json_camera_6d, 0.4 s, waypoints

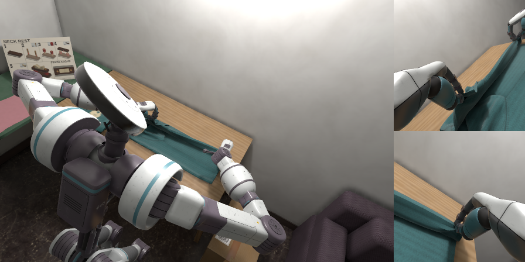R 170 134 1548, 1 44 90, 49 -78 38, 0, tips 22 56 150, 31 67 154, 6 66 153. L -280 -87 1573, 13 52 85, -79 57 -23, 0, tips 22 -51 151, 29 -70 154, 5 -67 153. Base. Camera 2027, 15 -68 -72
{"right": {"position": [0.170, 0.134, 1.548], "rotation": [-0.870, -0.439, 0.225, 0.494, -0.784, 0.376], "gripper": 0.000, "thumb": [0.022, 0.056, 0.150], "index": [0.031, 0.067, 0.154], "middle": [0.006, 0.066, 0.153]}, "left": {"position": [-0.280, -0.087, 1.573], "rotation": [0.595, 0.643, -0.482, -0.794, 0.565, -0.225], "gripper": 0.000, "thumb": [0.022, -0.051, 0.151], "index": [0.029, -0.070, 0.154], "middle": [0.005, -0.067, 0.153]}, "base": [0.000, 0.000, 0.000]}

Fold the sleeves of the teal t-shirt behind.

{"right": {"position": [0.173, 0.128, 1.549], "rotation": [-0.869, -0.443, 0.222, 0.495, -0.778, 0.386], "gripper": 0.000, "thumb": [0.024, 0.074, 0.142], "index": [0.029, 0.053, 0.147], "middle": [0.006, 0.060, 0.150]}, "left": {"position": [-0.271, -0.101, 1.576], "rotation": [0.625, 0.632, -0.458, -0.774, 0.579, -0.258], "gripper": 0.000, "thumb": [0.024, -0.073, 0.142], "index": [0.029, -0.053, 0.147], "middle": [0.006, -0.061, 0.150]}, "base": [0.000, 0.000, 0.000]}
